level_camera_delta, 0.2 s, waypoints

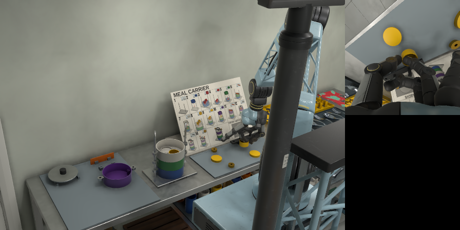R 380 910 1571, -5 99 11, -100 -6 3, 0, tips 0 -13 175, 30 123 158, 0 9 177, -30 -25 119. Base. Camera 972, 1 45 89, 100 -2 0

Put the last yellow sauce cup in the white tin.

R465485493500500500500t500504499i500499501m500494497r500500500 B500500500
